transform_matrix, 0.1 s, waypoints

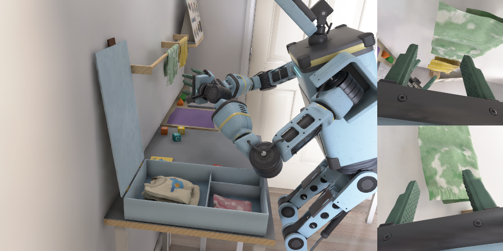R 614 -182 266, 62 67 40, -53 -1 85, 60. L 602 25 284, 71 -70 -3, 3 -1 100, 60. Base. Camera 406 1347 648, 12 -92 -38, -99 -15 4
right matrix: -0.573 -0.534 0.622 0.614 0.740 -0.011 0.673 -0.182 -0.352 0.845 0.402 0.266; gripper: 0.060
left matrix: 0.700 0.027 0.714 0.602 0.714 -0.010 -0.700 0.025 -0.012 1.000 -0.026 0.284; gripper: 0.060
base: 0.000 0.000 0.000

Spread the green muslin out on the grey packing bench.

right matrix: -0.532 -0.624 0.573 0.618 0.740 -0.013 0.673 -0.181 -0.412 0.782 0.468 0.268
left matrix: 0.705 0.052 0.707 0.602 0.708 -0.004 -0.706 0.025 -0.034 0.999 -0.040 0.292
base: 0.000 0.000 0.001
